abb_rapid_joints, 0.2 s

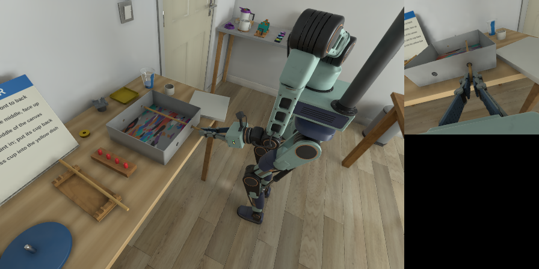R joints -73 66 2 121 -107 71 6, 373 320 41, 93 -1 -38, -1 -100 0, 8. Torso joints 410. Base. Camera 157 910 641, 25 -67 -70, -89 -44 9
MoveAbsJ [-73.3,66.2,2.0,120.9,-107.5,71.5,6.5], vmax, fine, tool0;
g_MoveTo 8.2;
Set_torso [410.0];
Set_base [0.0,0.0,0.0];

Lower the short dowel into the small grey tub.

MoveAbsJ [-73.2,66.3,1.9,120.9,-107.7,71.5,6.5], vmax, fine, tool0;
g_MoveTo 0.0;
Set_base [0.0,0.2,0.0];
